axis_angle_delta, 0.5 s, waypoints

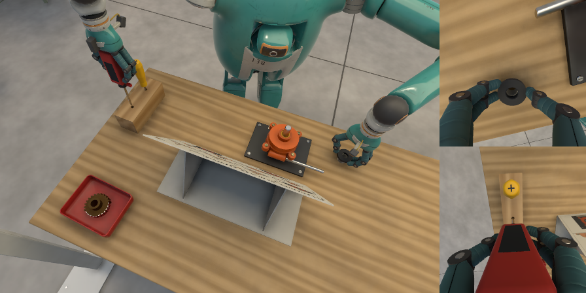R 281 -478 215, 2 0 -100, 43 90 1, 35, tips 0 -25 144, 12 28 146, -12 28 146. L 468 218 31, 0 1 -100, -71 -71 0, 39, tips 0 29 145, 12 -27 146, -12 -29 146. Base. Camera 822 -228 727, -50 5 -87, 4 100 3

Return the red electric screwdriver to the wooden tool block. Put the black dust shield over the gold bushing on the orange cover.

right position: 0.0 0.1 -1.2; rotation: -0.09 -0.02 1.00 0.4; gripper: 2.1; thumb: 0.0 3.1 -1.4; index: 0.0 -2.5 -0.8; middle: 0.0 -2.5 -0.8
left position: 0.0 0.0 0.0; gripper: 2.5; thumb: 0.0 -1.0 -0.3; index: 0.0 0.7 -0.2; middle: 0.0 0.9 -0.2
base: 0.0 0.0 0.0
